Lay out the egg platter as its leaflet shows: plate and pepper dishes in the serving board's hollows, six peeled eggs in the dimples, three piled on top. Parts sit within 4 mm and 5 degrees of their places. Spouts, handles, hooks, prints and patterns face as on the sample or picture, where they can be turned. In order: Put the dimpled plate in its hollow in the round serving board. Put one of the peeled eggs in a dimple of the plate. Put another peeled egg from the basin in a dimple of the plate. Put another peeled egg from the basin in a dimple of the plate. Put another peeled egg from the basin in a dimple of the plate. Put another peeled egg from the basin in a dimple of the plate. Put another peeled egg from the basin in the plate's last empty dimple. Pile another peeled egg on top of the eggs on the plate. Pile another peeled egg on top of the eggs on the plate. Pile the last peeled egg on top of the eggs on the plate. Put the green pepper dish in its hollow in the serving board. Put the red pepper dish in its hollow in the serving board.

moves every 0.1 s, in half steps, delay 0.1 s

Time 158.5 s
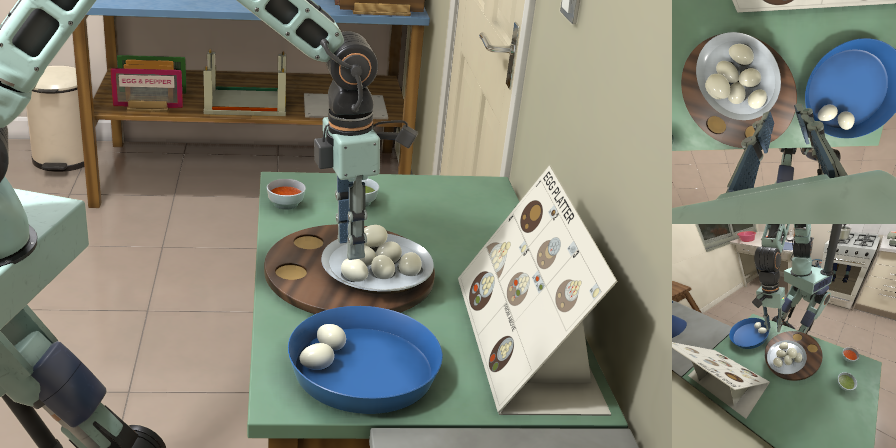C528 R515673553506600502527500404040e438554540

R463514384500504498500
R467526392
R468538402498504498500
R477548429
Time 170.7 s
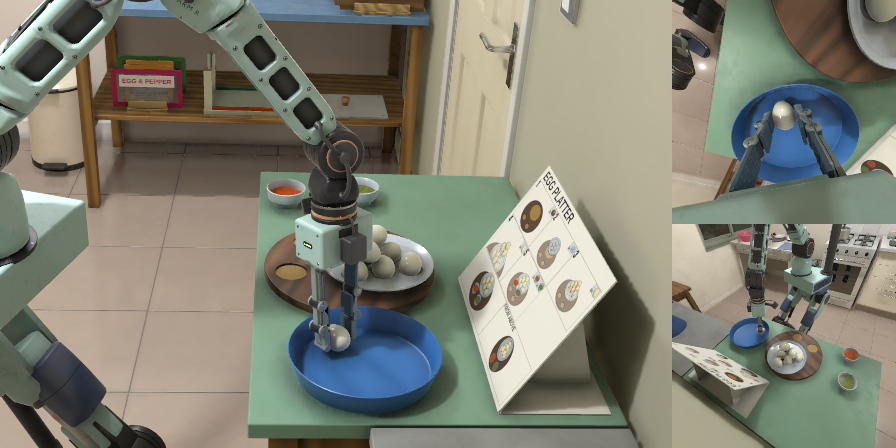C528 R512695527506600493575500566036e448562520

R506506494
R502504498
hold
hold
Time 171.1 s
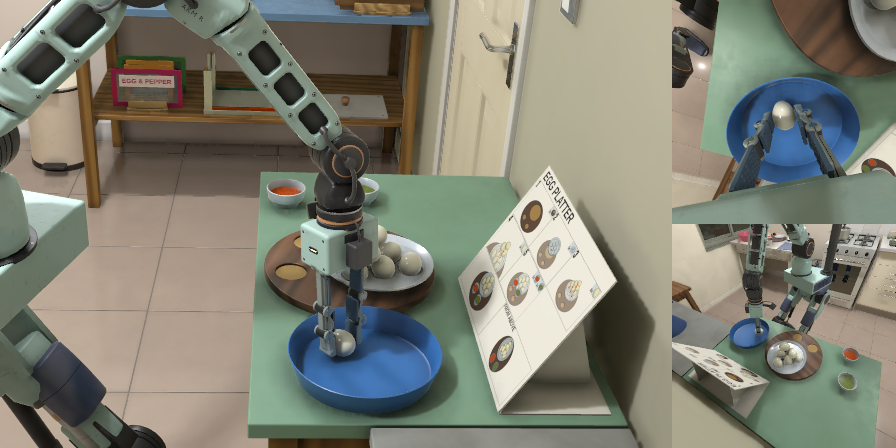C528 R513696526506600493575500566036e450563519

R500500500500500500526
hold
hold
hold
hold
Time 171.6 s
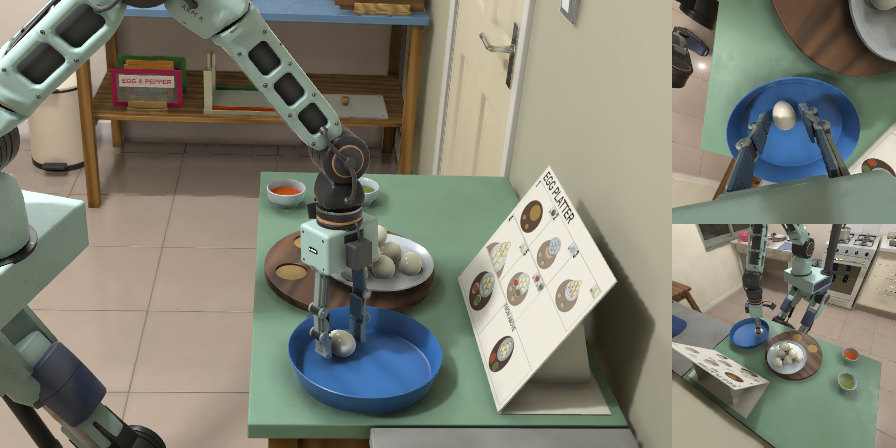C528 R513696526506600493575500566059e450563519

hold
hold
hold
hold
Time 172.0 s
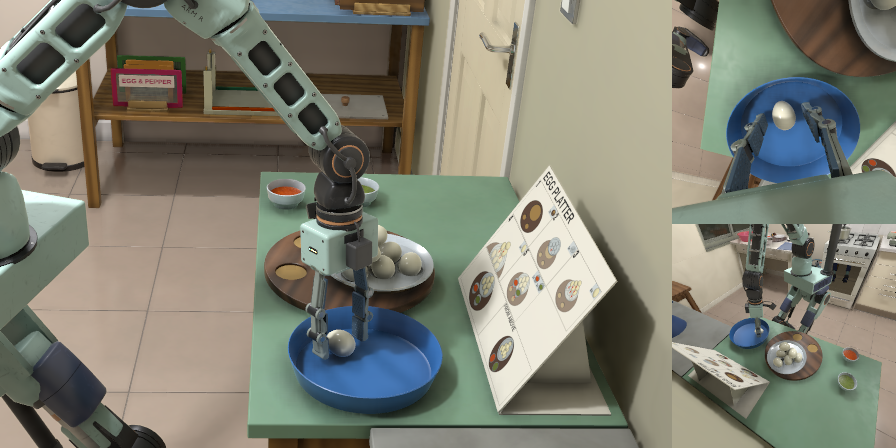C528 R513696526506600493575500566062e450563519

hold
hold
R500492500
R498482502500502500500
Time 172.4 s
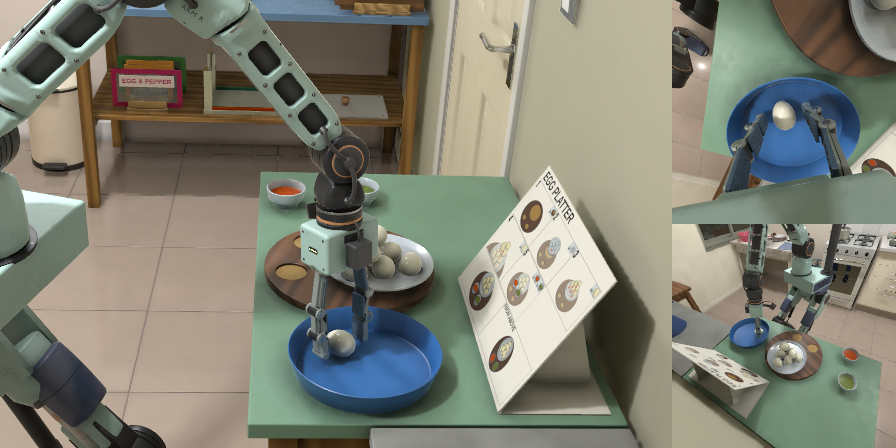C528 R513696526506600493575500566062e449563519

R496472502500512500500
R498466504502528498500
R498470504502550496500
R498478502504568496500
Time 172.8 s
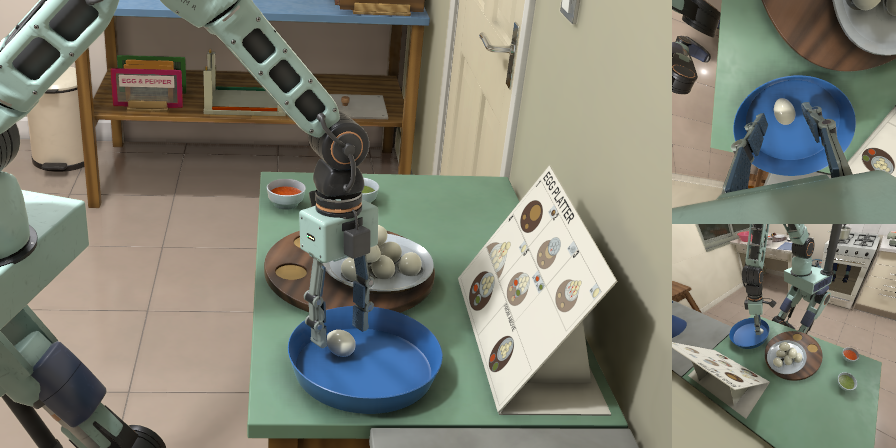C528 R513691527506600493582499558062e447560520

R500488500504582494500
R502496498504594494500
R500500502506598494500
R500500500506596494500
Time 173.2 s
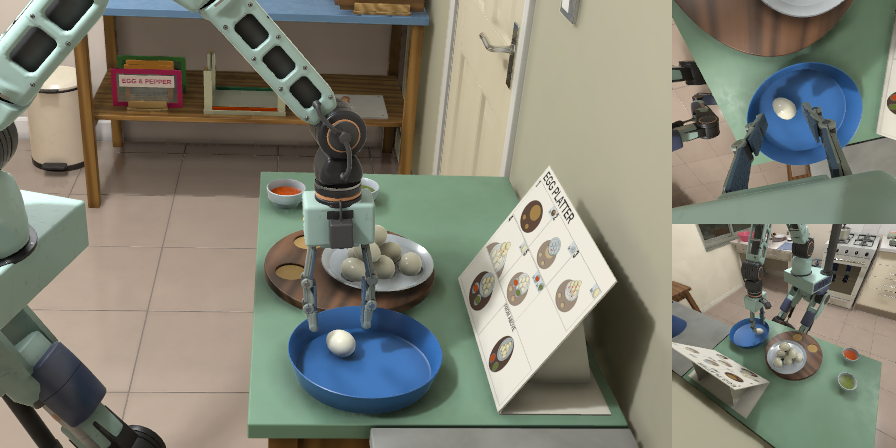C528 R512688527506600493599493491062e444558526

R500500500504588494500
R500500500504578494500
R500500500502558496500
R500500500502536498500
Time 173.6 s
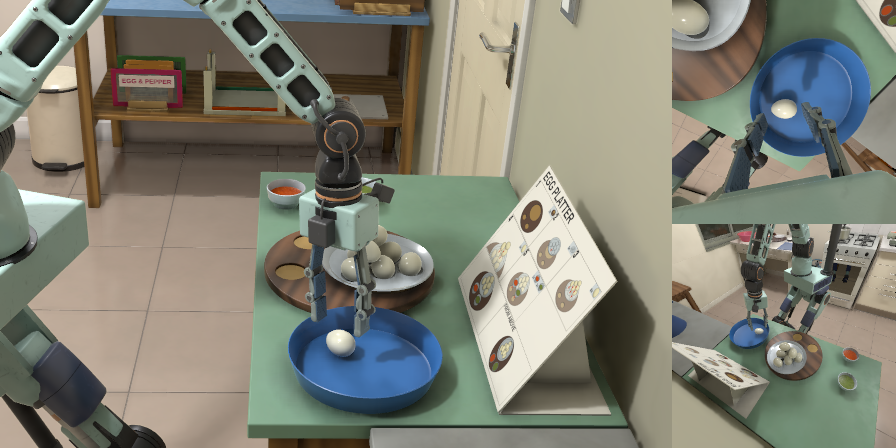C528 R512688527506600494578491438062e444558531

R500500500500518498500
hold
hold
hold
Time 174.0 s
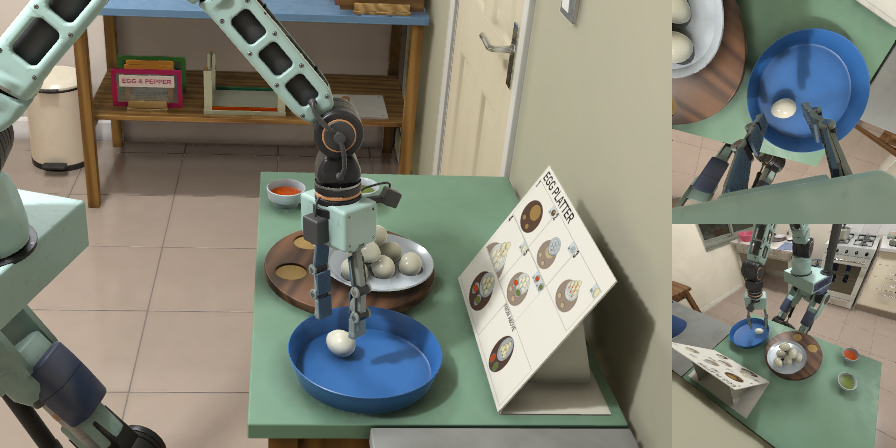C528 R512688527507600493565490425062e444558532

hold
R500506500
R502514500502500502500
R502522500e516514505
R502528498
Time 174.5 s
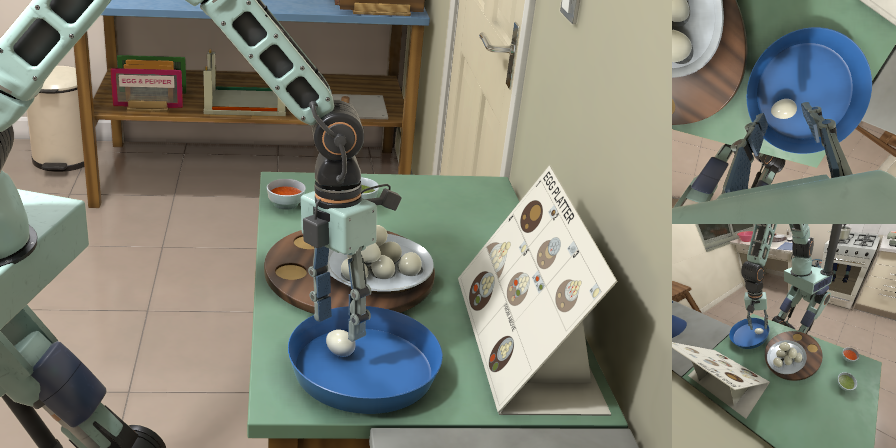C528 R513690527506600494566491425062e446559533

R502530500
R502524498
R500516498
R500508498
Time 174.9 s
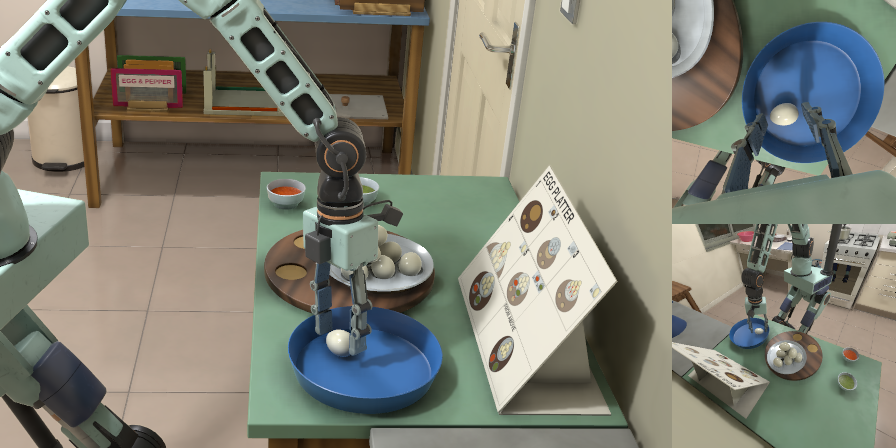C528 R513695527505600494566492425062e448562533

R500504500
hold
hold
hold
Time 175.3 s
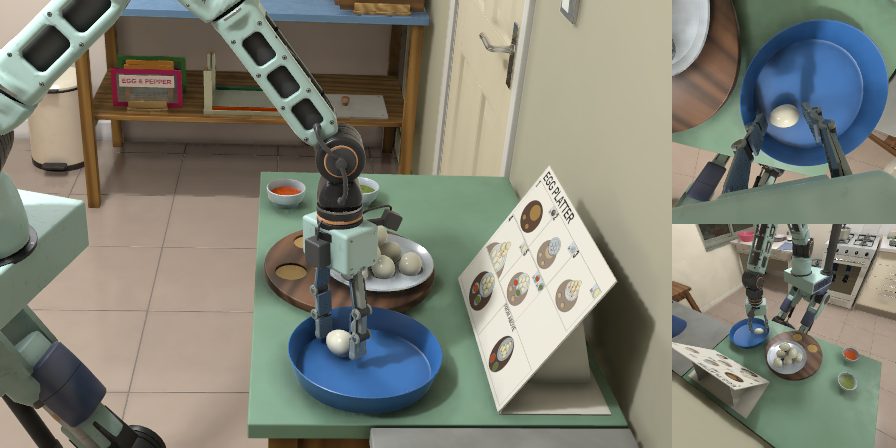C528 R513696527506600494566492425062e449562533

R500500500500500500485
hold
hold
hold
hold
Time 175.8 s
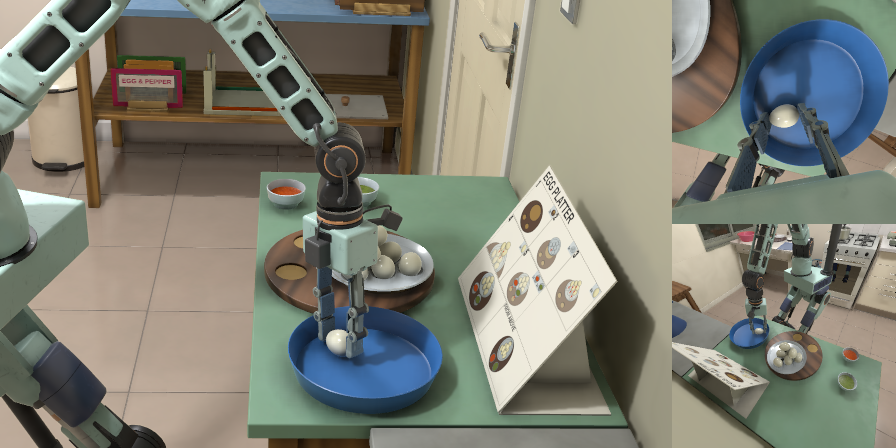C528 R513696527506600494566492425048e449562533

hold
R500494500
R500484500
R498470502
R500458504
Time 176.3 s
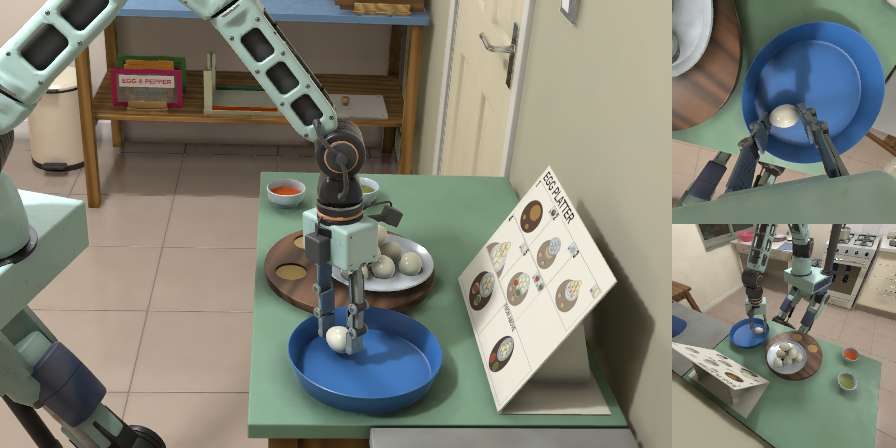C528 R513694527506600494566492425048e448562533

R503446512500502502500
R511438527500506500500
R522442553502522500500
R534452578504542500500
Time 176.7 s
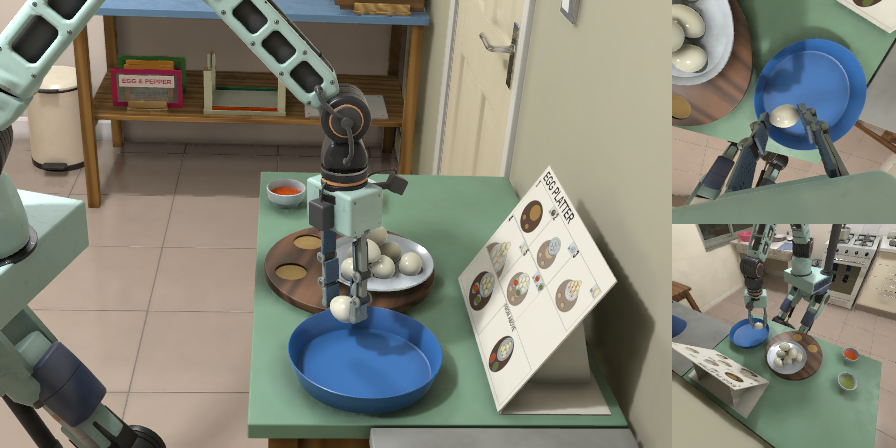C528 R515680533505600494559492420048e442557536

R542470596504554502500
R543484604504560502500
R545494608504562500500
R545500606504562500500
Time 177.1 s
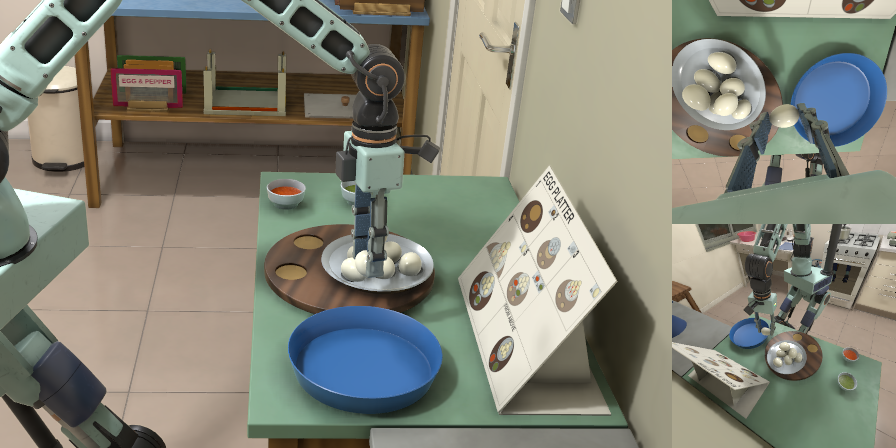C528 R524675552502600495525495403048e446561544

R543502602504558500500
R540502596504552500500
R532506578504536498500
R525512557502520498500
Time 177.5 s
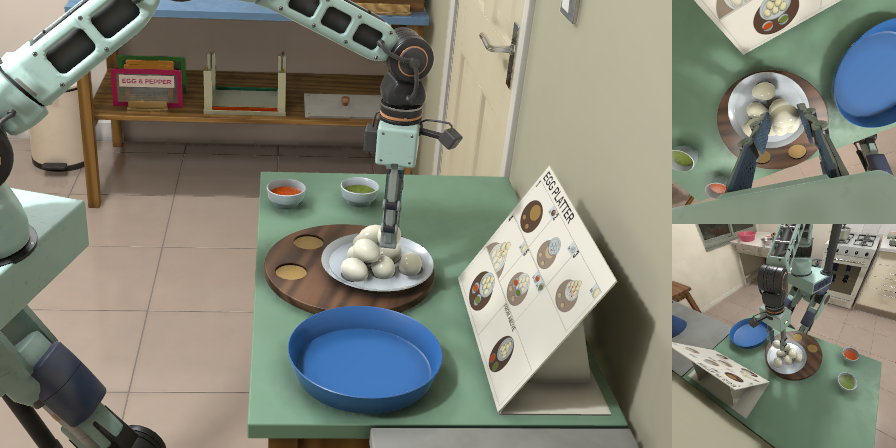C528 R533676574499600498484498401048e453573556

R515516533
R507518516
hold
R502502502
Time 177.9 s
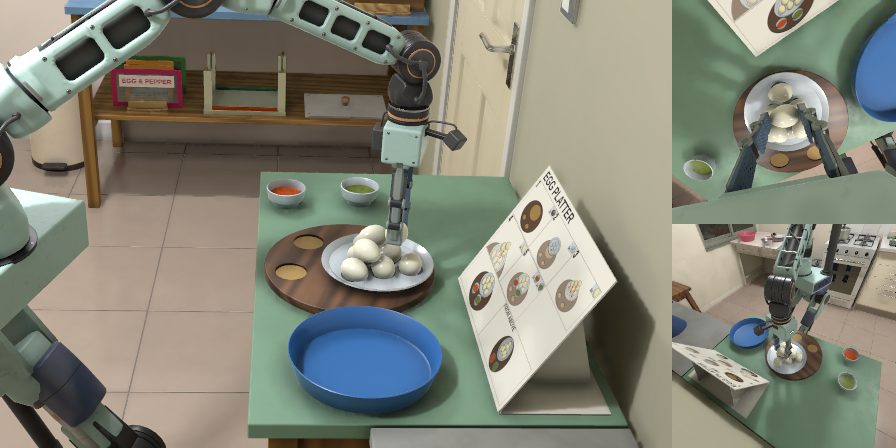C528 R536679580500600498478498402048e456580561

hold
hold
hold
R500508498
R500518498
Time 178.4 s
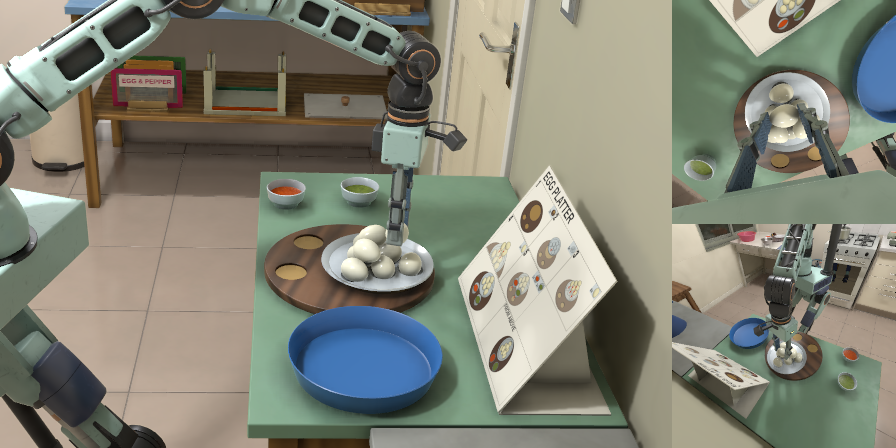C528 R536679580500600498479498402048e456580561

R500526500
R500526500
R500520500
R500512500
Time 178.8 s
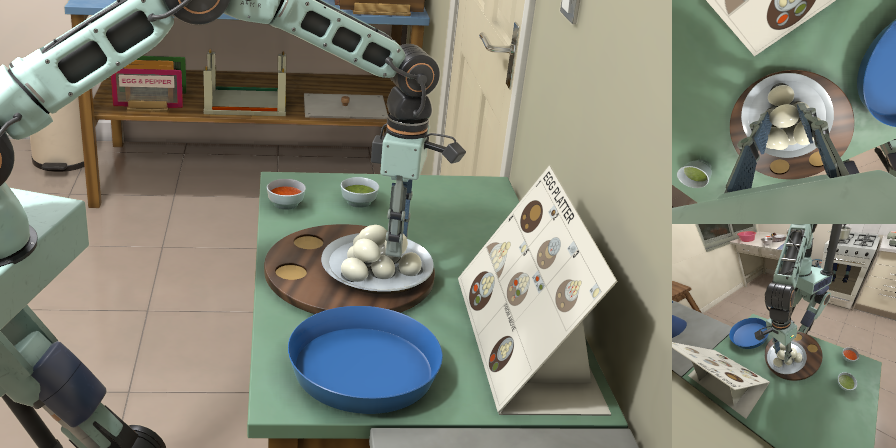C528 R536685580500600498479498402048e457582561

hold
hold
hold
R500500500500500500508
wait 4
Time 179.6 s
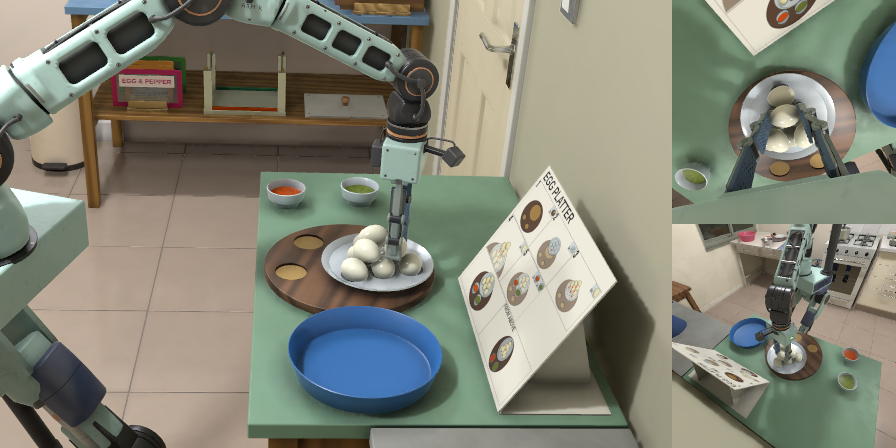C528 R536686580500600498479498402048e457583561

hold
hold
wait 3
R500492500
R500482500
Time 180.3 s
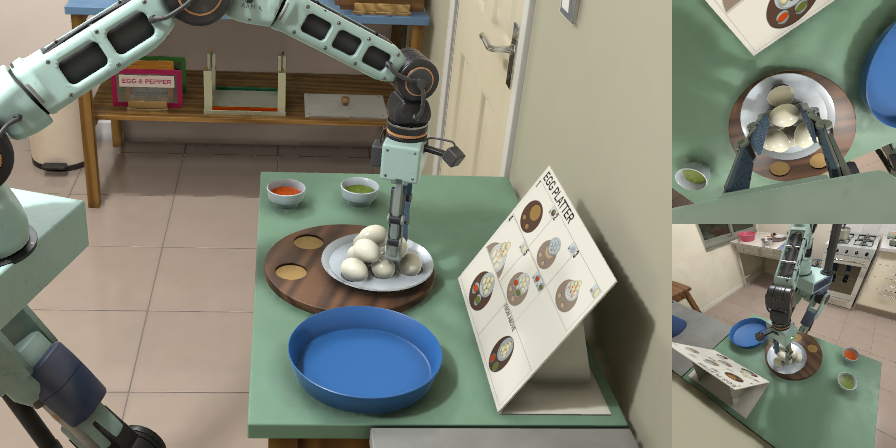C528 R536686580500600498479498402056e457583561

R500468500
R502458500
R502460502
R500472500
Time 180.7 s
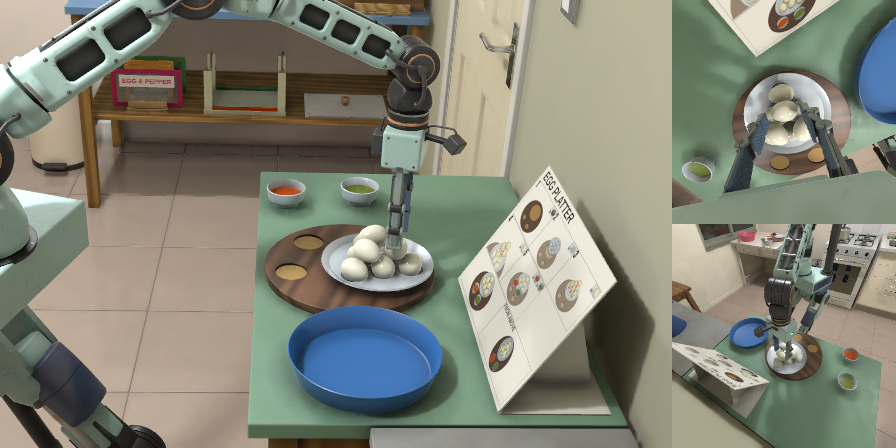C528 R536679580500600498479499402056e456580560

R500488500
R500496500
hold
hold
R497500512500500500535
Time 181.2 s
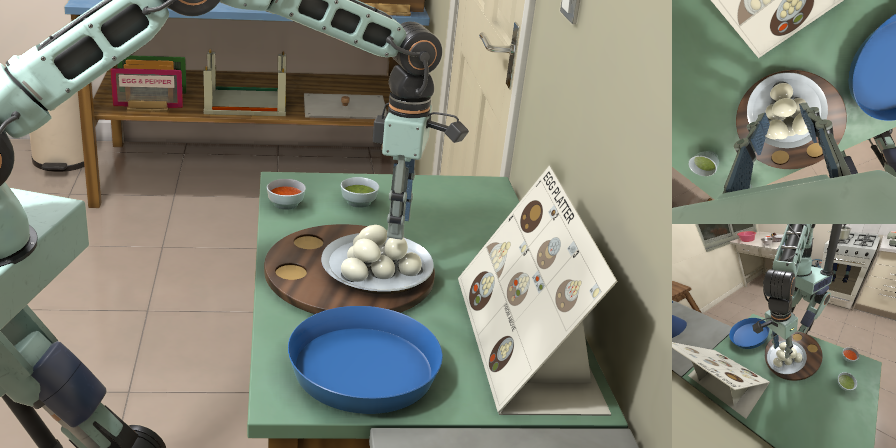C528 R536676580500600498478498402056e455579560

R493500526
R488500549500498494500
R485500569501496488500e470490539
R478498595501492480500
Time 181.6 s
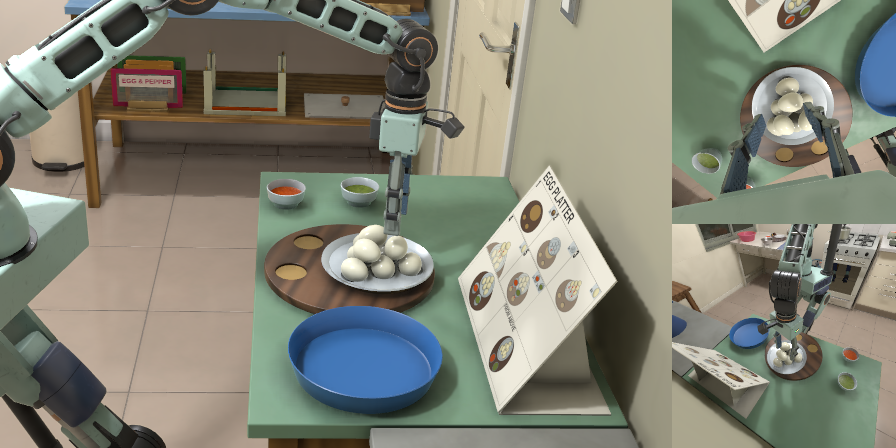C528 R535676586502600498479499402075e454579563

R475500613499488474500
R472500623499488470500
R472500627499488470500
R472500623497488470500
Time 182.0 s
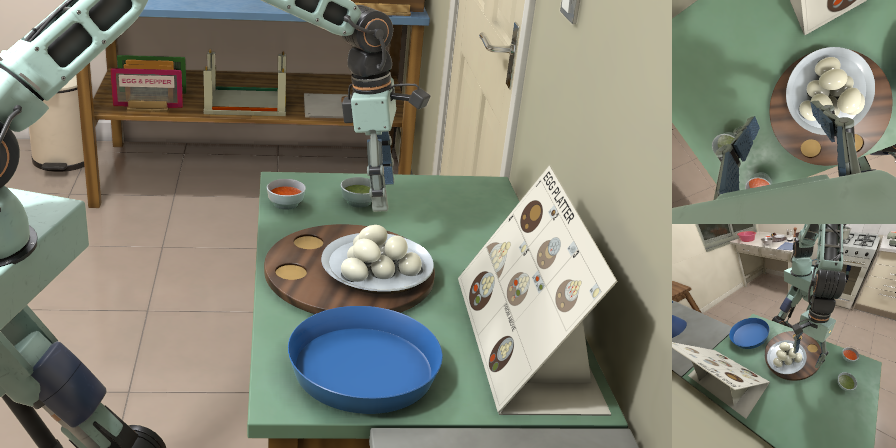C528 R530676610520598499487502401091e443576575

R472504623497488470500
R472512621497490470500
R475520609497490472500
R480532585499492480500
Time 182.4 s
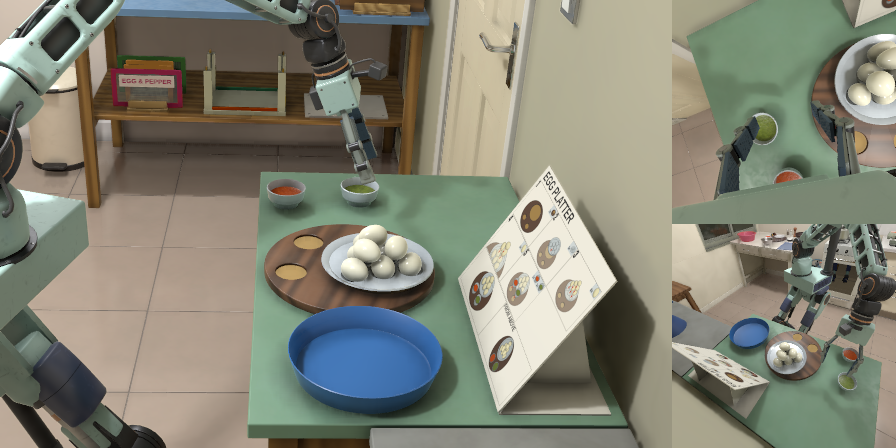C528 R524678640543590499496501400091e427583594

R487540557501496488500
R495536530
R498526510
R500512502
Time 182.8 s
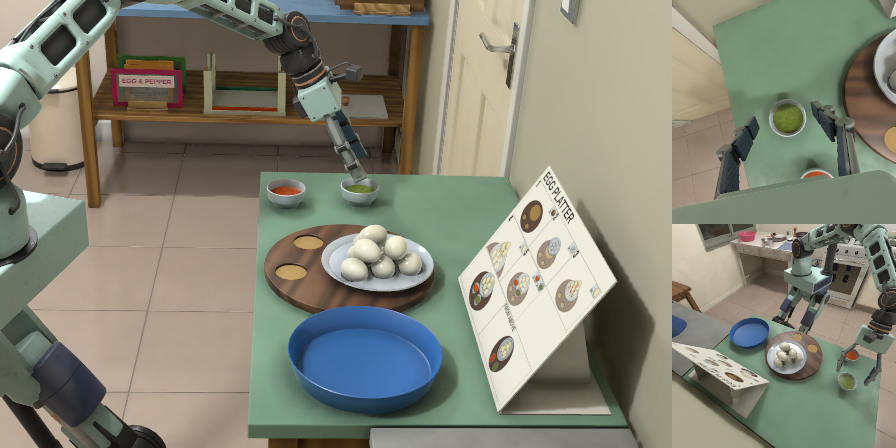C528 R521685651550587499499500400091e424589599

hold
hold
hold
hold
R502506498498500500500
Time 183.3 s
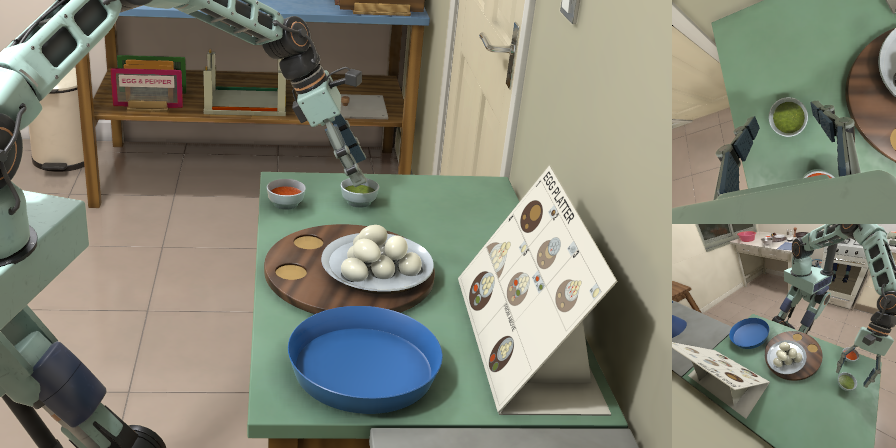C528 R521686652550587500499501400091e425590599

R502514498
R506524496
R508530496
R504532496
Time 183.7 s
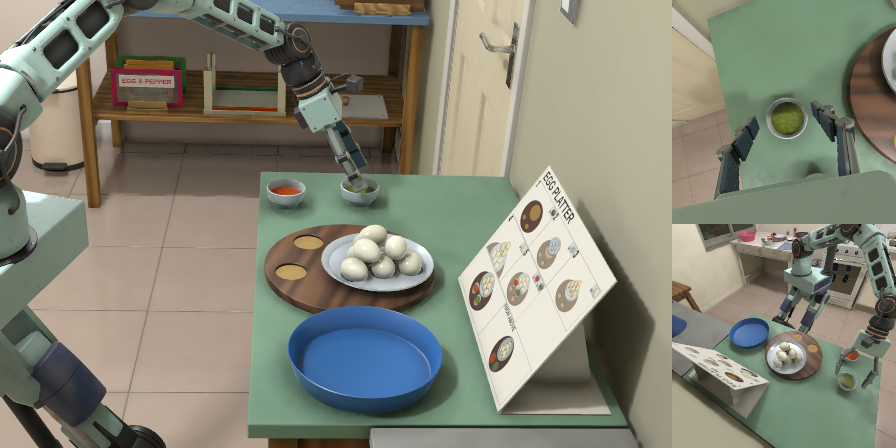C528 R522691651550587499499500400091e426593600

R500526498
R500516500
R500510500
hold
